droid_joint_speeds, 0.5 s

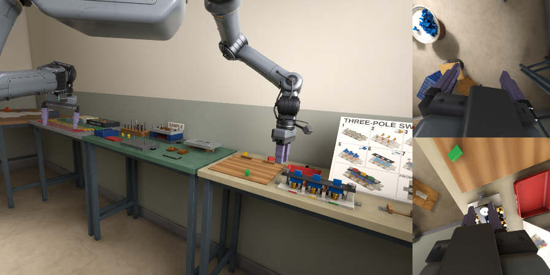R joints 76 11 128 103 58 -22 113, 213 -535 94, 1 0 -100, 70 -72 1, 30. L joints -23 15 3 129 14 -100 13, 314 358 177, 10 21 -97, 38 -91 -15, 94. Torso joints 609. Base. Camera -573 -210 334, 98 -4 -21, -3 -100 5

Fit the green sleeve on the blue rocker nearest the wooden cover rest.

[-0.13, -0.48, -0.18, 0.13, 0.14, -0.18, -1.40, 0.68, 0.00, 0.00, 0.00, 0.00, 0.00, 0.00, 0.00, 0.00, 0.000, 0.000, 0.000, 0.000]
